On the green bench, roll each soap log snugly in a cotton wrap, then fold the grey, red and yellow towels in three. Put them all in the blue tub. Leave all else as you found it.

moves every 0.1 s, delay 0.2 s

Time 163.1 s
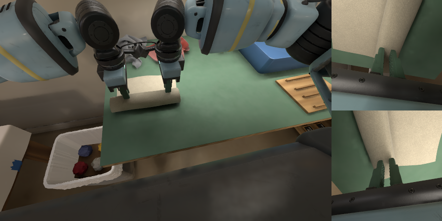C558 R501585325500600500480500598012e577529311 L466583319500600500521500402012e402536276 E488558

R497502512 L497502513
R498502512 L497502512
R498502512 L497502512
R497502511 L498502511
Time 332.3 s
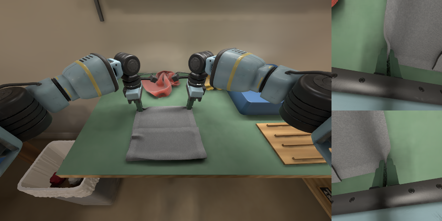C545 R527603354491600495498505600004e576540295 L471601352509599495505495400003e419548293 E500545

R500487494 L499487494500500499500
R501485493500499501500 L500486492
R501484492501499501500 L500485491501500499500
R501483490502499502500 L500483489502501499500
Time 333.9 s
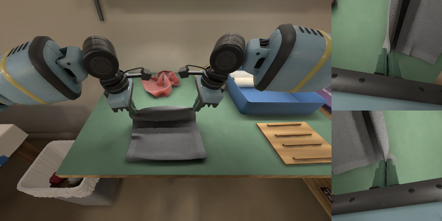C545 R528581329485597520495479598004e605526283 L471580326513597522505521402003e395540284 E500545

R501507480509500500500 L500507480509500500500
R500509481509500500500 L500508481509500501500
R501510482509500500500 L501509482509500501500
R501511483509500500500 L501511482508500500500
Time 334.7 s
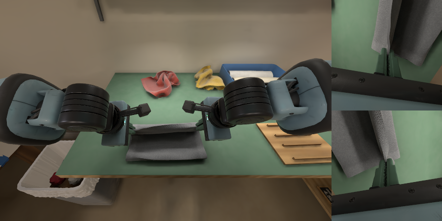C545 R528589313484588544496454589004e613529278 L472588310511588546504546411003e389545280 E500545

R501514489506500500500 L500514489506500500500
R501513492505500500500 L500513491505500501500
R500512493505500500500 L500511493504500501500
R500510494504500500500 L500510494503500500500
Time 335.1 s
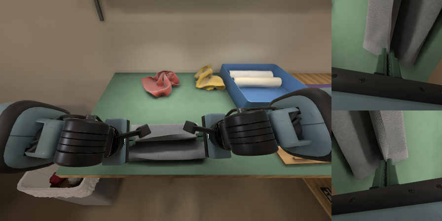C545 R528595308484584552496447585004e613533279 L472594305511583554504554416003e389548280 E500545

R500507495503500500500 L500508495503500500500
R500504497
hold
hold
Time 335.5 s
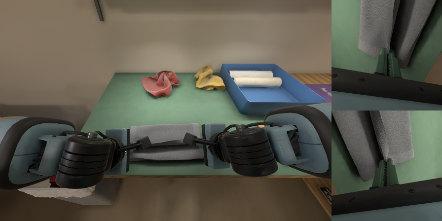C545 R528598306483581556496443582004e613536279 L472597303511581557504557418003e389551280 E500545

hold
R500499502498500500510e499494500 L500499502498500500510
R500497504497500500516 L500498504496500500517
R500496504498500500500 L499497505
R500496504499500500509 L500497504499500500509
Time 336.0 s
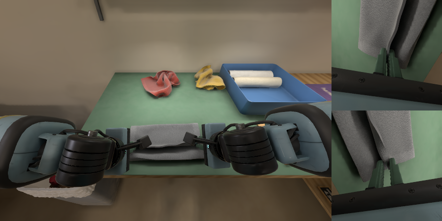C545 R528597306483583554496445584020e613534279 L472596303511583555504555416019e389550280 E500545

R500498504 L500497504
R500498504 L500497504
hold
hold
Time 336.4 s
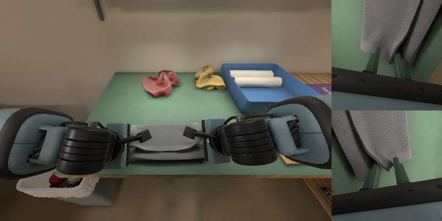C545 R528595308484583553496446584029e613533279 L472595305511583554504554416028e389549280 E500545

R500499497498500500500 L499499497499500500500
R501498494497500500500 L499498493497500500500
R502497491495500500500 L498497491495500500500
R502497489494500500500 L498497489494500500500
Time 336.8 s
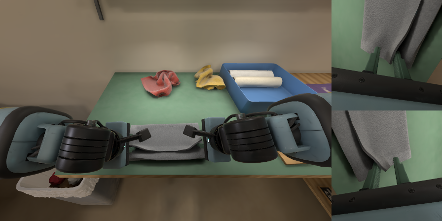C545 R529595307484585551496448585029e613532278 L471594304511585552504552415028e389548279 E500545

R501496488493500500500 L498496488493500499500e497492497
R501494488492500499506 L499494488492500499507
R500493489491500499500 L500493488491500500500
R500493489491501499510 L501493489491500501504
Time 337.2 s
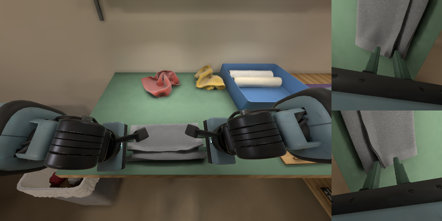C545 R529594302484589542496457590029e614531278 L471593299512589543504543410035e387546279 E500545

R499491490492501499500 L502491491492500501500
R499491491492501499506 L501491492492500501506
R498492493491501498500 L501493494491500501500
R498494496491501498507 L502495497491500501507
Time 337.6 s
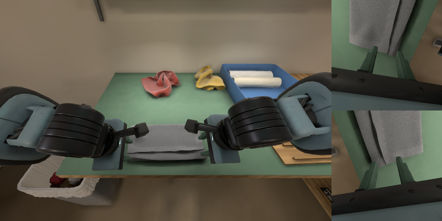C545 R529590298486594531496469595045e613528278 L471589295511594532504531405045e388543280 E500545

R498495497492501498500 L503496499492500501500
R499495497492501499505 L504496500492501501505
R499496498493501499500 L504497501493501501500
R498497498493500499503 L503499502493500501503
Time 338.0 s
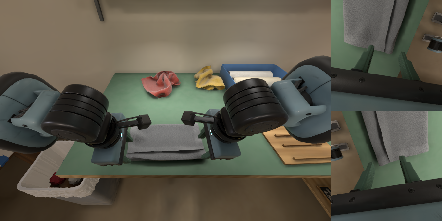C545 R528588296489598518497481598057e611526279 L472587294509598519503519402057e391542281 E500545

R498497498494500499500 L503499502494500501500
R498498499496501499500 L502500502496500501500
Re496495501 L501500502
R500500500
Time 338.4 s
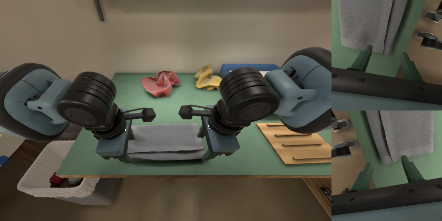C545 R528587295491599510498490599060e609525280 L474587295508599511502511401060e393542283 E500545

hold
hold
R500504500 L500503500
R500508501500500499500 L500507500
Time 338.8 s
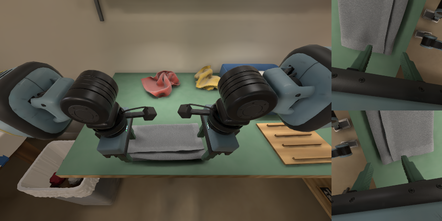C545 R528587295491599510498490599060e609524280 L474587295508599510502510401060e393542283 E500545

R499512502 L500511500499500501500
R499514502499500499497 L500513500499500501497
R499515502499500499500 L500514499
R499514502 L500514499500501501500
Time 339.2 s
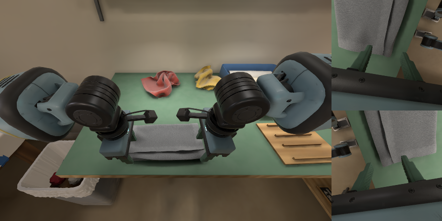C545 R527591296492599509498491600057e608527281 L474591295507599510502509400060e394544283 E500545

R499514502500500499500 L500513500
R499514502 L500513500499500501500
R499513501499500499500 L500512500499500501500e502502501
R499509501 L500508500
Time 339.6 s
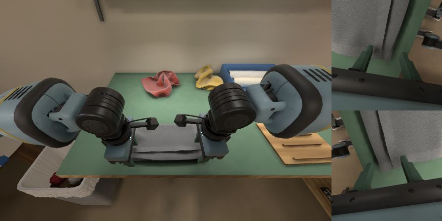C545 R527598297494599509498491600057e606530283 L474597295506599509502509400057e394548283 E500545

R500505501500500499500 L500504500
R500502500
hold
hold
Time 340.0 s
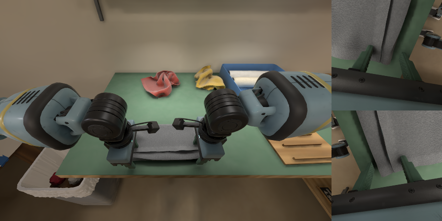C545 R527600297495600508498492600057e605531284 L474599295505599509501508400057e394548283 E500545

hold
L500501500
R500501500
R500502500 L500502500
R500503500 L500502500
L500502500
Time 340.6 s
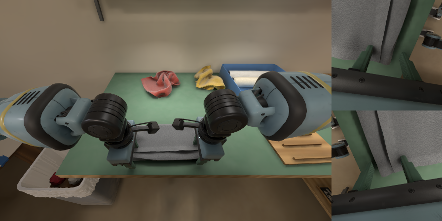C545 R527600297495600508498492600057e605532284 L474600295505599509501509400057e394548283 E500545

R500502501 L500502500
R500503501 L500502500
hold
R500502500 L500502500
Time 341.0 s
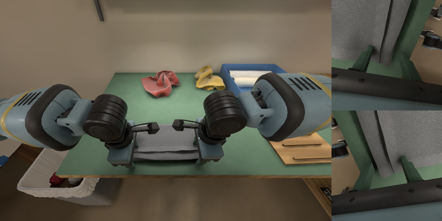C545 R527601297495600508498492600057e605532284 L474600295505599509501509400057e394548283 E500545

hold
hold
R500501501499500500495 L500502500500500501495
L500502501
R500502502500500500491 L500502502499500500500
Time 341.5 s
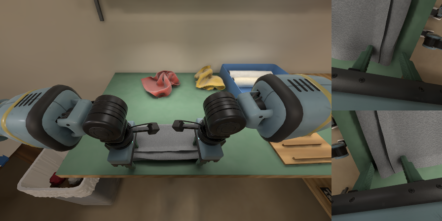C545 R527602297495600508498491600057e605532284 L474600295505599509502509400057e394548283 E500545

R500502502 L500501502499500500496
R500502502499500500496 L500501503
R500501502 L500502502499500500496
R500502502499500500496 L500502502
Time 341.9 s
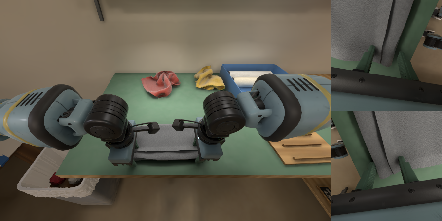C545 R527602298495599509498491600045e605532284 L474600296505599509502509400048e395548284 E500545

R500502503 L500502502500500500496
R500502502500500500495 L500502503
R500501503 L500502502499500500496
R500502502499500500497 L500502503
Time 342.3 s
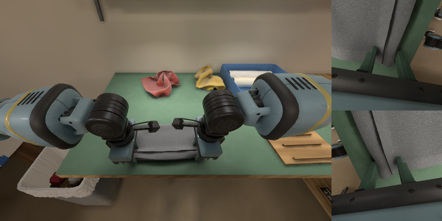C545 R527602299495600508498491600036e605532284 L474600297505599509502509400040e395548284 E500545

R500502503 L500502502499500500496
R500502502500500500495 L500502503
R500502503 L500502502499500500496
R500502502499500500496 L500502503
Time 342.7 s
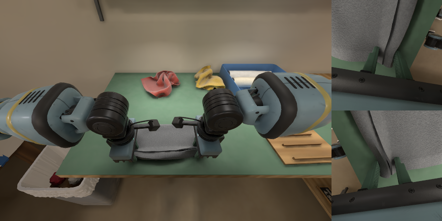C545 R527602300495600508498491600028e605533284 L474600298505599509502509400032e395548284 E500545

R500502503 L500502502500500500496
R500502503500500500495 L500502503
R500502503 L500502502499500500496
R500502502500500500496 L500502503
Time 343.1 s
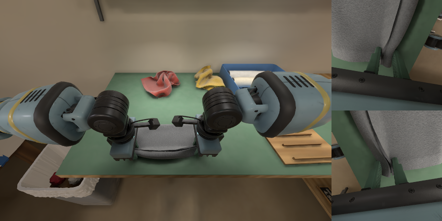C545 R526601301495600508498492600020e605533284 L474600299505599509502509400025e395548284 E500545

R500502503 L500502503500500500496
R500502504499500500492 L500502503500500500500
R500502505499500500492 L500502504499500500496
R501503506500500500495 L500502506
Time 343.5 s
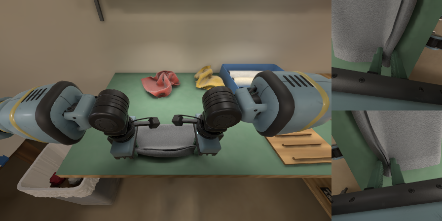C545 R526601302495599508498491600012e604533285 L474600300505599509502509400018e395548284 E500545

R501502506500500500495 L500502505500500500496
hold
hold
R501503503
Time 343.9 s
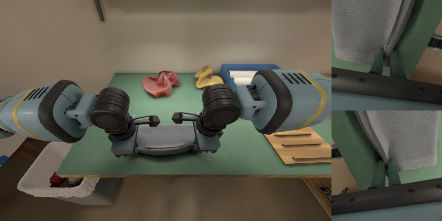C545 R526601303494600507498493600008e604533285 L474600301505600509502508400014e395548284 E500545

L500502503500500500496
hold
L500502502500500500505
hold
R501502503 L500501503
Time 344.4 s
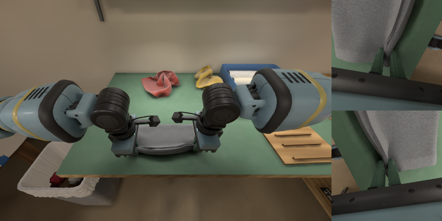C545 R526601303494600507498493600008e604533285 L474600301505600508501508400014e395548284 E500545

R501498505 L500497504
R501492507 L500491507
R501486509502500500500 L500485509
R500481509 L500481509
R500477509 L501477509
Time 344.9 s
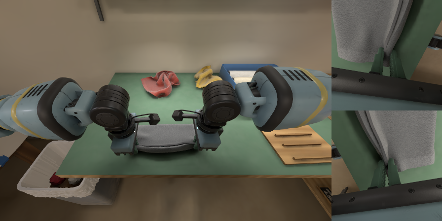C545 R526598304494600508498492600008e605531284 L474597303505600508501508400014e396546284 E500545

R500474511501500499500 L501474511
R500472512e496485499 L500473512501499500500
R500472512e498485498 L500472513
R500472511e497485498 L500473512
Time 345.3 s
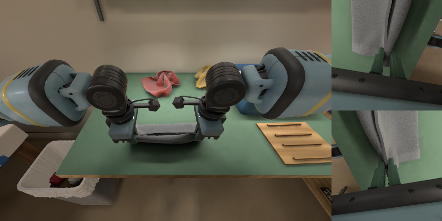C545 R527588309495599509498491600008e604526284 L474587307505600509502508400014e397541285 E500545

R500472510 L500472511
R499471508 L500472509
R500470505 L500470505
R500470502 L500470502e504481500
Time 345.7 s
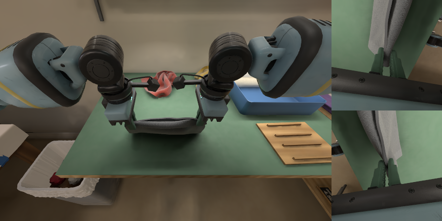C545 R526576314495599509498490600008e602520283 L474575312505599509502509400014e399535286 E500545

R500470500 L500470501
R500471499 L500470501
R500472499 L500471500
R499474500e497486496 L500474500e503480496
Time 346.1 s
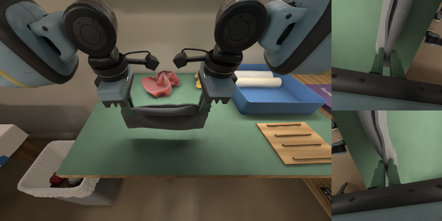C545 R526563315495599510498490600008e601515282 L474562313505599509502509400014e401528286 E500545

R500477500e497487496 L500478500e502476494
R500482500e498491497 L500482500e502482496
R500487500 L500486500e502490498
R500492500 L500493501
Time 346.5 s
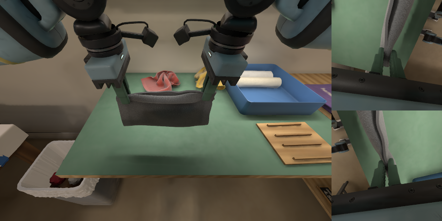C545 R527552314495599510498490600008e600510280 L474551313505599509502509400014e402519284 E500545

hold
L500500500
hold
hold
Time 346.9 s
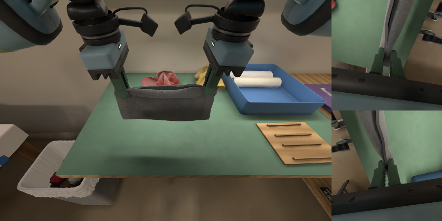C545 R526549314495599510498490600008e599509280 L474548313505599509502509400014e402519284 E500545

hold
hold
hold
hold
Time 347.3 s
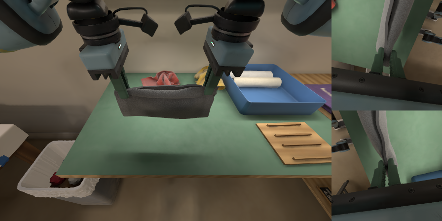C545 R526549314495599510498490600008e599509280 L474548313505599509502509400014e402519284 E500545

hold
hold
hold
hold
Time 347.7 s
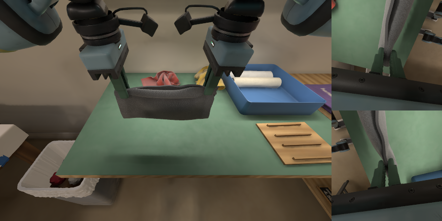C545 R526549314495599510498490600008e599509280 L474548313505599509502509400014e402519284 E500545

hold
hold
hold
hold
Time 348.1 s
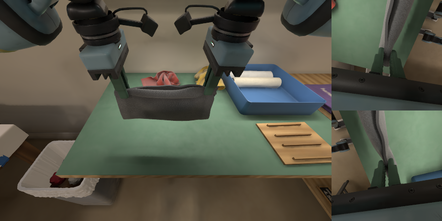C545 R526549314495599510498490600008e599509280 L474548313505599509502509400014e402519284 E500545

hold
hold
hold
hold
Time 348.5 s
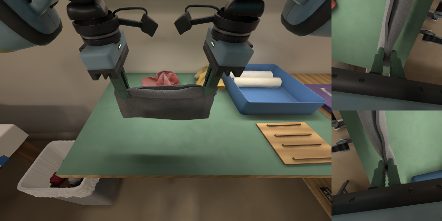C545 R526549314495599510498490600008e599509280 L474548313505599509502509400014e402519284 E500545

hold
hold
B501497500
B503493500
R501501500500500501500 B505489500
